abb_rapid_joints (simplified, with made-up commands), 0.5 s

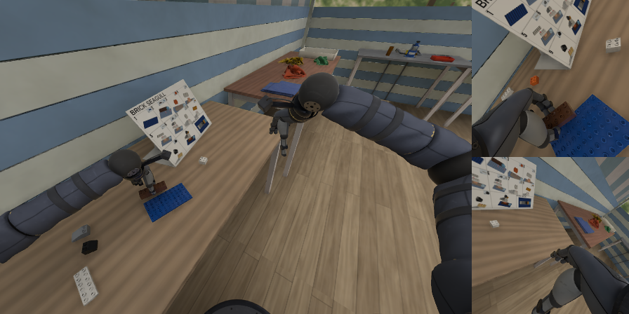R joints 86 50 -68 114 -117 90 -122, 547 -195 242, 0 0 -100, 100 0 0, 96, tips 15 -12 123, 21 106 124, 4 106 125, -13 107 122, -28 104 102. L joints 56 50 -61 107 42 -89 72, 553 264 53, -12 -5 -99, -90 -41 13, 27, tips 15 -26 124, 23 -68 125, 6 -67 125, -10 -41 60, -21 -40 54. Torso joints 603. Base. Camera 133 -9 561, 74 -8 -67, -11 -99 0
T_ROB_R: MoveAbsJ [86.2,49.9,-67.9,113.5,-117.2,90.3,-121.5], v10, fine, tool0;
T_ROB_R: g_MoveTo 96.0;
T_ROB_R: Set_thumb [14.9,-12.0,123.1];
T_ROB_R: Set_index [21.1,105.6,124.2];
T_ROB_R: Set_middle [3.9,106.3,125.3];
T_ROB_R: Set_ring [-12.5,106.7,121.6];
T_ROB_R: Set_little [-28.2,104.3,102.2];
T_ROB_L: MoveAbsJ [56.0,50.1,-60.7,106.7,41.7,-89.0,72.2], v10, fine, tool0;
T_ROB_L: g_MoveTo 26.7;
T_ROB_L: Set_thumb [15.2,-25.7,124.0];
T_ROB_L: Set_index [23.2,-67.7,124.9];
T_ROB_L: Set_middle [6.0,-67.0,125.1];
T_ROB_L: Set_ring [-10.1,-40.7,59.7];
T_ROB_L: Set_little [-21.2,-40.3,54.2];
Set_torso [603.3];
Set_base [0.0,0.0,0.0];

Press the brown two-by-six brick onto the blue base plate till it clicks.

T_ROB_R: MoveAbsJ [86.3,49.8,-67.9,113.5,-117.1,90.4,-121.5], v10, fine, tool0;
T_ROB_L: MoveAbsJ [54.3,43.8,-65.5,114.1,30.8,-99.8,89.4], v150, fine, tool0;
T_ROB_L: g_MoveTo 12.1;
T_ROB_L: Set_thumb [16.1,-41.7,119.5];
T_ROB_L: Set_index [22.5,-60.2,123.2];
T_ROB_L: Set_middle [5.9,-58.6,122.2];
T_ROB_L: Set_ring [-10.1,-41.8,56.6];
T_ROB_L: Set_little [-21.3,-40.8,51.6];
Set_base [0.3,0.0,0.0];
